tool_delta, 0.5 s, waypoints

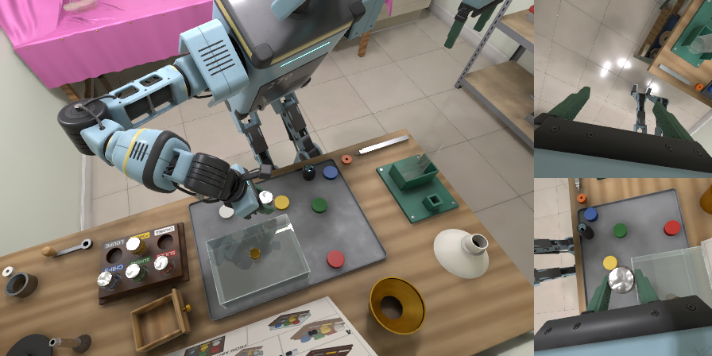R -52 624 320, 45 88 17, 37 0 -93, 41. L 500 488 736, 0 100 0, -83 0 -55, 110. Base. Camera 769, -6 85 53, 100 8 0

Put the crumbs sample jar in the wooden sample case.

R327465414496499507487 L500500500500500500500
